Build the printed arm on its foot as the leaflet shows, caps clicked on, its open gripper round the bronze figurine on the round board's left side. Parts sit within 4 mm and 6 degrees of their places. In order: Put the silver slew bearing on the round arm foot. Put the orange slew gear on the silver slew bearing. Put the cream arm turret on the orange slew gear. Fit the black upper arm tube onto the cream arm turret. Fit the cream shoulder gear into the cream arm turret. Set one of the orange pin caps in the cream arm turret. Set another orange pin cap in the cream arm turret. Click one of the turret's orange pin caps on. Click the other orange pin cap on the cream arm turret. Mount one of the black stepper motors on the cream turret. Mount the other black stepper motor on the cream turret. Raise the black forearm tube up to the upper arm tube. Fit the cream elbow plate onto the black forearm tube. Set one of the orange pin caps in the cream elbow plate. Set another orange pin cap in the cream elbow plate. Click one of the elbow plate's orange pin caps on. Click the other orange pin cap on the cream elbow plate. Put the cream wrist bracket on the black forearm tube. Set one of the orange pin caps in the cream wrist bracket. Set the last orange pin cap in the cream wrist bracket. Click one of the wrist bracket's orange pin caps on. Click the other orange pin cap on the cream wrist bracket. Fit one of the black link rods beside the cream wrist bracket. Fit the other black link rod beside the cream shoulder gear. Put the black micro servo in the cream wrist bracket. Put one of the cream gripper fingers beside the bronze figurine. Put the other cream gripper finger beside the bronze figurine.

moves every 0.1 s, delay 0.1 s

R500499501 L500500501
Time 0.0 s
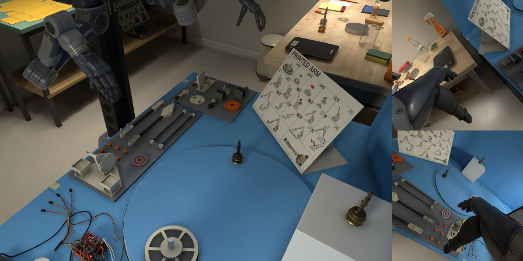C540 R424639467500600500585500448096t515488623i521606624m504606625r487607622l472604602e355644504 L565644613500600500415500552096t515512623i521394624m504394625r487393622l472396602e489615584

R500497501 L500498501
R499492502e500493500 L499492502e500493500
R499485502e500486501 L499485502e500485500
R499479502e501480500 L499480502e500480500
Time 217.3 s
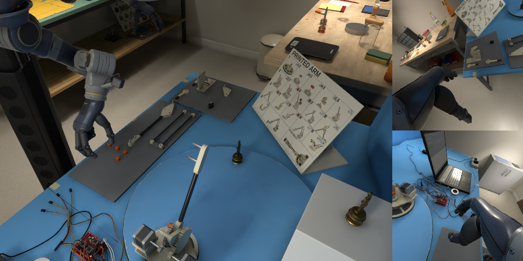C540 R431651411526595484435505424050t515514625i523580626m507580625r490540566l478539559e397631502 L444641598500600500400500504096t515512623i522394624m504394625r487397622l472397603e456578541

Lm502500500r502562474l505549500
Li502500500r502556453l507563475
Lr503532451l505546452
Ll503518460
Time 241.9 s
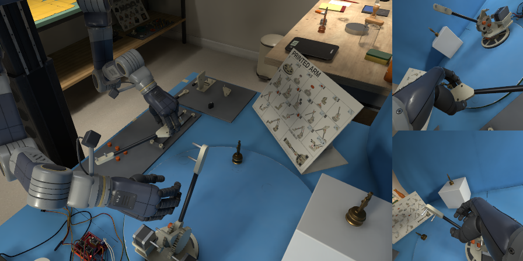C540 R483631360547553571582503443026t515526624i521567625m504567625r487568622l472570609e387638388 L476661443517598504428510568038t516482624i524429625m507429625r490457556l478458551e412655513

hold
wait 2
R500498502
hold
hold
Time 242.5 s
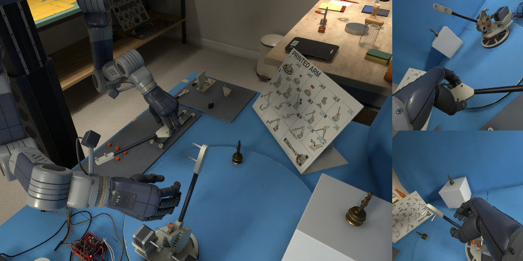C540 R483631360546553571582503444026t515526624i521567625m504567625r487568622l472570609e387638388 L476661443517598504428510568038t516482624i524429625m507429625r490457556l478458551e412655513

hold
R503502500
R508506498
R512509498
R514512500
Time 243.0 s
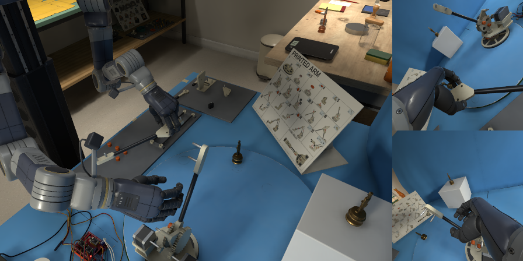C540 R485633359546553571583504444026t515526624i521567625m504567625r487568622l472570609e389637387 L476661443517598504428510568038t516482624i524429625m507429625r490457556l478458551e412655513

R514513503
R513512505
R509508506
R505505507
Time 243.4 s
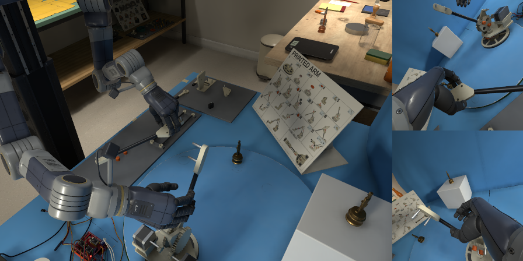C540 R492639360546553571583504444026t515526624i521567625m504567625r487568622l472570609e391637388 L476661443517598504428510568038t516482624i524429625m507429625r490457556l478458551e412655513

hold
hold
hold
hold
R500500503
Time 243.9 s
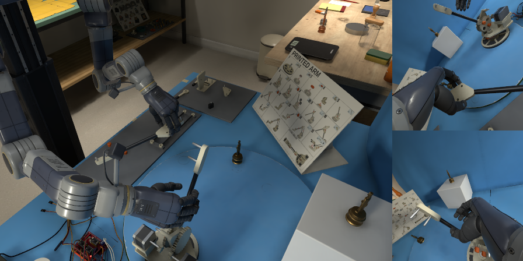C540 R493640361547553571582503444026t515526624i521567625m504567625r487568622l472570609e391637389 L476661443517598504428510568038t516482624i524429625m507429625r490457556l478458551e412655513

R502502506500501500500
R503504509
R504505511
R504506511500501499500
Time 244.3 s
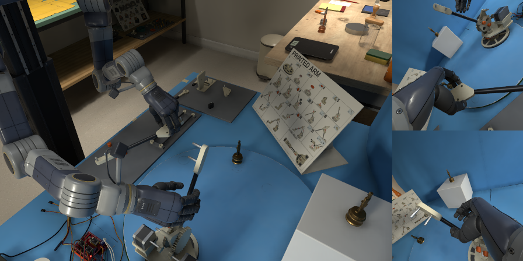C540 R494641364547553571582504443026t515526624i521567625m504567625r487568622l472570609e391638390 L476661443517598504428510568038t516482624i524429625m507429625r490457556l478458551e412655513

R504506511
R503504509
R502503506499500500500
R500501503 Lt502471492
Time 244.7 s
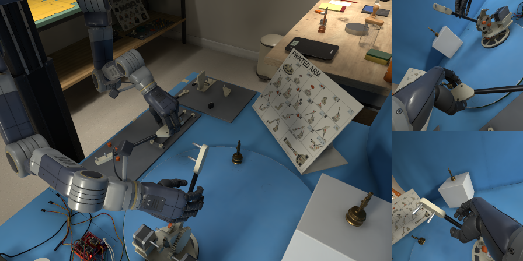C540 R496644367548552570582503442026t515526624i521567625m504567625r487568622l472570609e391640393 L476661443517598504428510568038t516482624i524429625m507429625r490457556l478458551e412655513

hold
R499499501
hold
Rt500504500i500496500m500496500r500496500l500496500
Rt500505500i500495500m500495500r500495500l500495500
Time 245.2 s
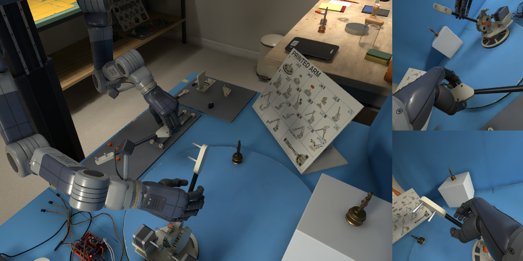C540 R496644368548553570581503442025t515527624i521566626m504567625r487568622l472570609e391640393 L476661443517598504428510568038t516483624i524429625m507429625r490457556l478458551e412655513

Ri500495500m500495500r500495500l500495500
Rt500504500i500494500m500495500r500495500l500494500
Rt500504500i500494500m500495500r500495500l500494500
Rt500504500i500494500m500495500r500495500l500494500
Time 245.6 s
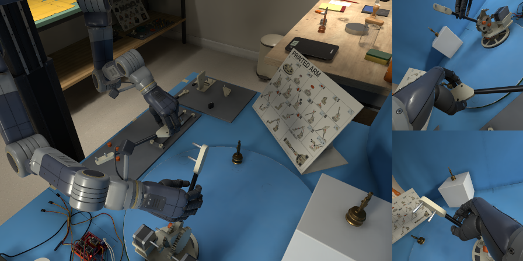C540 R496644368548553570581503442012t515532624i521559626m504560625r487561622l472562609e391640393 L476661443517598504428510568038t516482624i524429625m507429625r490457556l478458551e412655513

Rt500504500i500494500m500495500r500495500l500494500
Rt500502500i500494500m500495500r500495500l500494500
Ri500498499m500499499r500493500l500494500
Rt501509497i500496498m500499499r500499499
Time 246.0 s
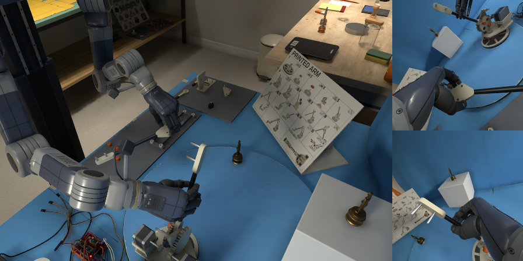C540 R496644368548553570581502442008t515532625i521555626m504556626r487556622l472555610e391640393 L476661443517598504428510568038t516482624i524429625m507429625r490457556l478458551e412655513

Rt502516495i500494497m500498498r501498499
Rt502520493i499492497m500497498r501496499
Rt502517494m500496498r501497499
R499499502t502517494i499490496m500495498r500496498l501499500
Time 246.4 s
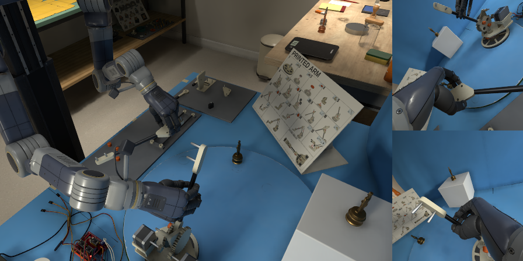C540 R496644368548553570582502442005t515536624i520555625m504556625r487557622l472553609e391640393 L476661443517598504428510568038t516483624i524429625m507429625r490457556l478458551e412655513

R499500502500499500500r500495498
R499500502500498500500r500496498
R498499502501498500500
hold
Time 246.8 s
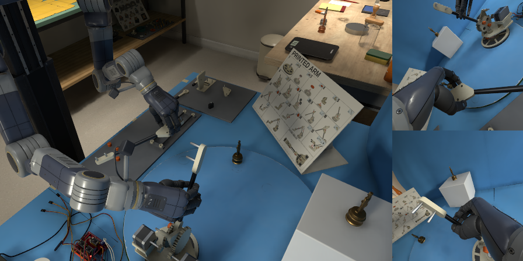C540 R495644368546552572583503444004t515535624i521554625m503556625r487556622l473552609e391640393 L476661443517598504428510568038t516482624i524429625m507429625r490457556l478458551e412655513

hold
hold
L500498499500501498500
L500496496501503497500
L499493492503506494500
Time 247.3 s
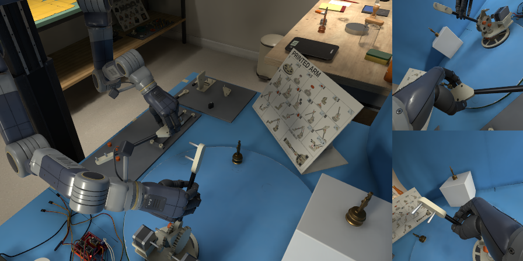C540 R495644368546552572583503444004t515535624i521554625m503556625r487557622l473552609e391640393 L476660442520598504429511570038t516483624i524429625m507429625r490457556l478458551e412655512

L500491489504508491500
L500489486504510489500
L500487484504511488500
L500487483504512487500
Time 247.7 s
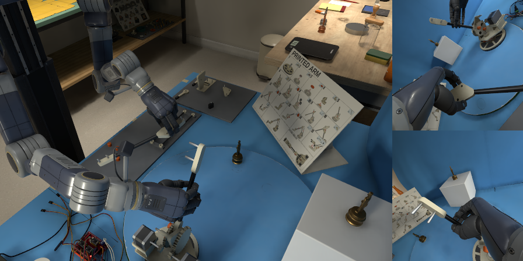C540 R495644368546552572583503444004t515535624i521554625m503556625r487557622l473552609e391640393 L477656437534594507440516579038t516483624i524429625m507429625r490457556l478458551e412655509

L500487484505512486500t501471492
L500487484505512486500
L501487483505512487500
L501488484505511487500
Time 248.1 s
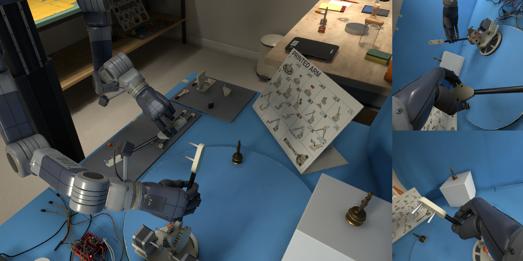C540 R495644368546552572583503444004t515535624i521554625m503556625r487557622l473552609e391640393 L478650428555583505462520591038t515482624i524429625m507429625r490457556l478458551e412654506

L501488484504512487500
L501487484504512487500
L500487484505512487500
Rt501517494i499492497m501496499r501496498 L500488485505512486500
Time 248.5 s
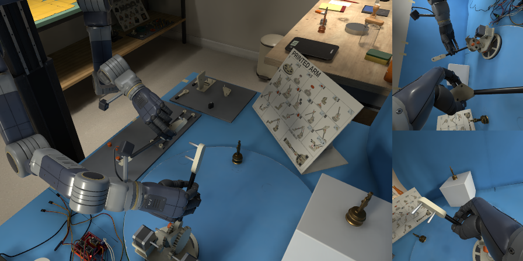C540 R495644368546552572583503444004t515535624i521554625m503556625r487557622l473552609e391640393 L480644420572570499483518597038t515482624i524429625m507429625r490457556l478458551e413653504

L501488485505512486500
L502488485505512487500
L501487484504512487500
L502487485504512487500
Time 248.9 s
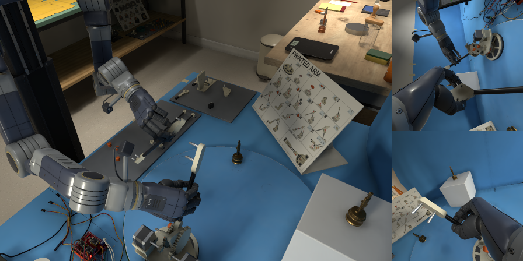C540 R495644368546552572583503444004t515536624i520554625m504556625r487557621l473552609e391640393 L481638412584554490505512599038t515482624i524429625m507429625r490457556l478458551e414653502

L502488485505512487500
L502487485505512487500
L501488485505512487500
L502489485505512486500t503471492
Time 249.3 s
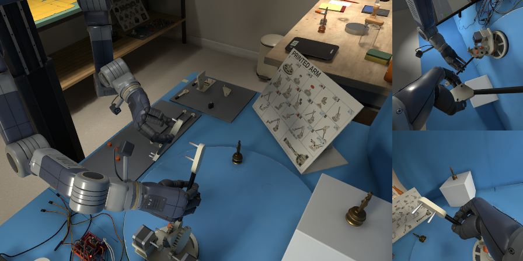C540 R495644368546552572583503444004t515536624i520554625m504556625r487557621l473552609e391640393 L482633405589540479522502598038t515482624i524429625m507429625r490457556l478458551e417652499

L502489485505512486500
L502491485505512487500
L502493485505512487500
L503495485505512487500
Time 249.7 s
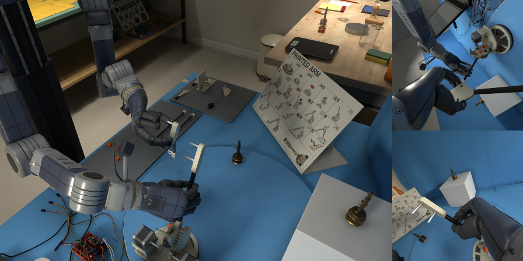C540 R495644368546552572583503444004t515536624i520554625m504556625r487557621l473552609e391640393 L483628397591523465538488592038t515482624i524429625m507429625r490457556l478458551e420651496

L504496486504512487500
L505497486504511488500
L507498486504509490500
L508498488503507492500e509495490
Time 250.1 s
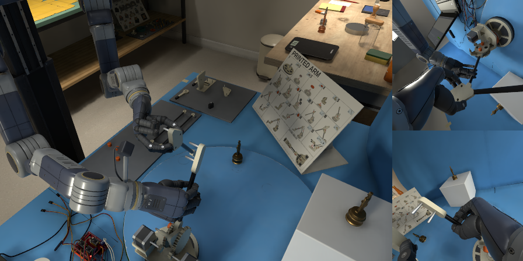C540 R495644368546552572583503444004t515536624i520554625m504556625r487557621l473552609e391640393 L485626389587509451550474583038t515482624i524429625m507429625r490457556l478458551e425650494

L508498490502505495500
L506499494501503497500
L505499497
hold
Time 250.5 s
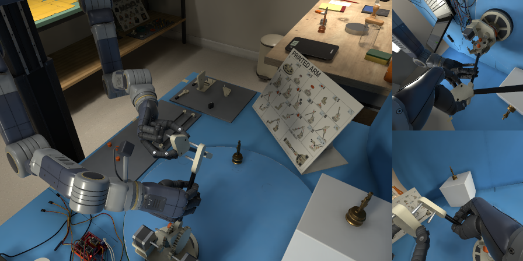C540 R495644368546552572583503444004t515536624i520554625m504556625r487557621l473552609e391640393 L489626384584504446553468579038t515482624i524429625m507429625r490457556l478458551e428648491

hold
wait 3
L500499502
hold
L499499502
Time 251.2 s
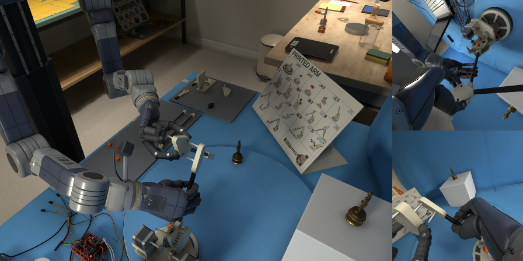C540 R495644368546552572583503444004t515536624i520554625m504556625r487557621l473552609e391640393 L489626385584504446553468579038t515482624i524429625m507429625r490457556l478458551e428648491

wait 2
L500499501
L501500500499501499500
L501500500498502498500
L500500500498502498500
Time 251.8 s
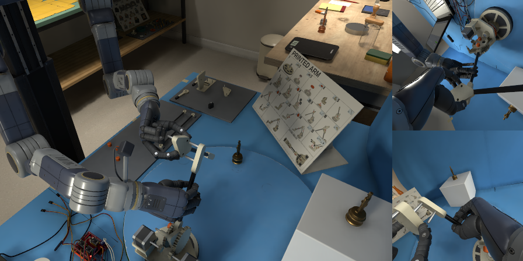C540 R495644368546552572583503444004t515536624i520554625m504556625r487557621l473552609e391640393 L489626384583503445553469579038t515482624i524429625m507429625r490457556l478458551e428648492

hold
hold
hold
L500499500500501500500
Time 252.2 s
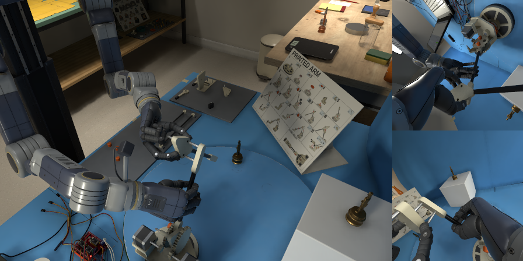C540 R495644368546552572583503444004t515536624i520554625m504556625r487557621l473552609e391640393 L489626384583501444554469578038t515482624i524429625m507429625r490457556l478458551e428649492

L500499500500502499500
L501499500
L502500500
L502499499
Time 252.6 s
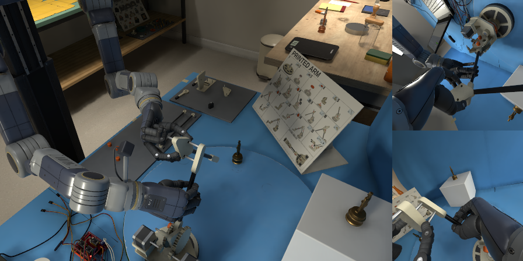C540 R495644368546552572583503444004t515536624i520554625m504556625r487557621l473552609e391640393 L490626383582501442555468577038t515482624i524429625m507429625r490457556l478458551e429648492

L502498499
L503498498
L504499498
hold
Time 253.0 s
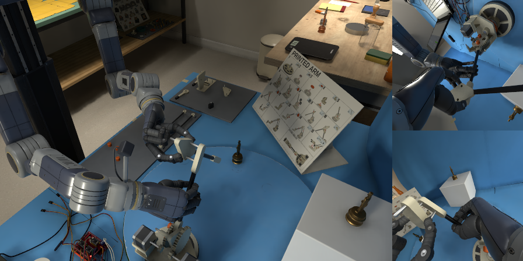C540 R495644368546552572583503444004t515536624i520554625m504556625r487557621l473552609e391640393 L492626382582501442555469577038t515482624i524429625m507429625r490457556l478458551e431647491

hold
hold
L501500500
L503500499
L505500498499499500500
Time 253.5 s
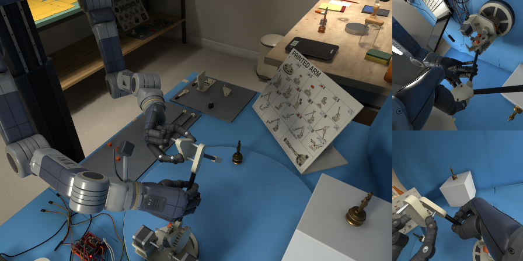C540 R495644368546552572583503444004t515536624i520554625m504556625r487557621l473552609e391640393 L492626381582501442555469577038t515483624i524429625m507429625r490457556l478458551e431647491

L506500497
L507499497
L507499497t504471493i497515496m499514495
L505499498499499500500
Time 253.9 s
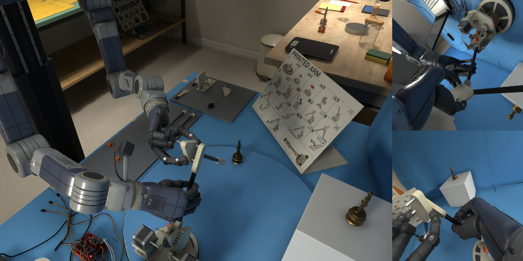C540 R495644368546552572583503444004t515536624i520554625m504556625r487557621l473552609e391640393 L495626380582500443554469578038t515482624i524429625m507429625r490457556l478458551e433646489

L504499499
hold
L500499501
hold
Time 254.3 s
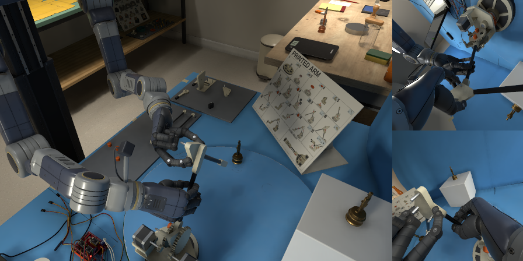C540 R496644368547552572583503444004t515536624i520555625m504556626r487557621l473552609e391640393 L497626379583500444554469579038t515483624i523429625m506429625r490457556l478458551e433645488

hold
L501499501
L501499501500501500500
L501499500
Rt501515495i500492497m500495497 L501500500500501500500
L501500501
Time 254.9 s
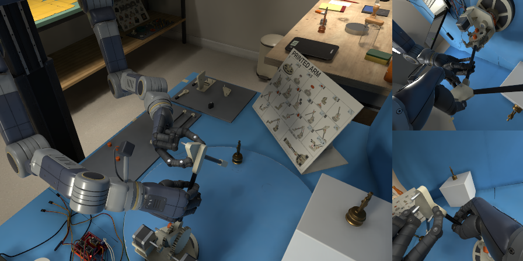C540 R496644368547552571583502444004t515537624i520555626m504556625r487557622l473552609e391640393 L497626378582500442555469578038t515483624i523429625m506429625r490457556l478458551e434645488

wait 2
Lt502477495i499511497m500511496
Lt501492499i500504499m500504499
Lt500501500i500499500m500499500
Lt500502500i500498500m500498500
Lt500503500i500497500m500497500
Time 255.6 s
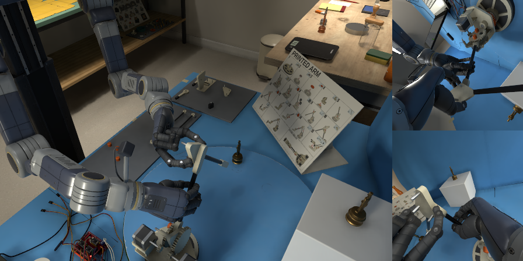C540 R496644368547552572583502444004t515537624i521555626m504556625r487557622l473552609e391640393 L497626378582500442555469578042t515485624i523427625m506428625r490457556l478458551e434645488

Lt500504500i500496500m500496500
Lt500505500i500492500m500492500r500502503l500502504
Lt500502500i500491500r500501503l500501503
Lt500499500i501495500m500496500r500502506l501502506
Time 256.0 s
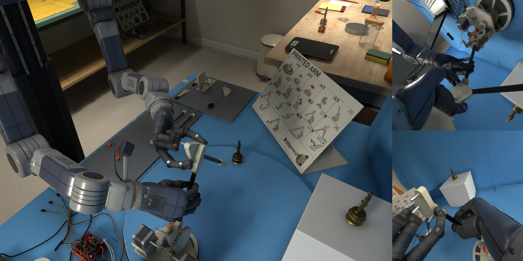C540 R495644368546552572583503444004t515536624i521555625m504556625r487557621l473552609e391640393 L498627378582500443555469578054t515489624i523420625m506420625r490458558l478460553e434645488

Li501499500
Ll500500503
L497499503500500501500i500501500r500500502l500500502
L494499505r500500502l500500502
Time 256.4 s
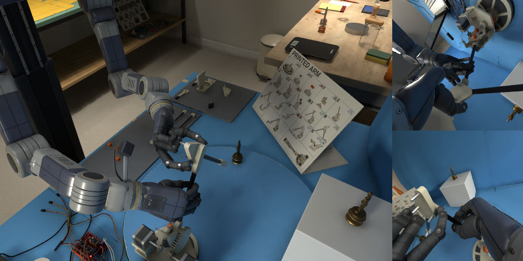C540 R495644368546552572583503444004t515536624i521555625m504556625r487557621l473552609e391640393 L497627379582501442555469578053t515487624i524419625m506419625r490459563l478460557e434645488

L487499509r500500502
L481499513r500500502
L481499514l501500501
L485499512
